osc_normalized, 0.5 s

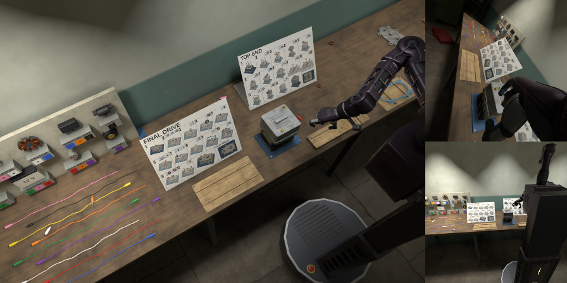R 339 45 298, 1 1 -100, 64 77 1, 33, tips 13 8 92, 13 71 92, 6 37 62, -8 34 55, -18 32 50. Base. Camera -43 695 1407, 44 -19 -88, -49 -87 -5

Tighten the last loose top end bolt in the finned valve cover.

[-0.035, -0.026, 0.020, 0.001, -0.001, 0.033, 0.17, 0.000, 0.000, 0.000, 0.000, 0.000, 0.000, 0.000, 0.000, 0.000, 0.000, 0.000, 0.000, 0.000, 0.000, 0.000, 0.000, 0.000, 0.000]
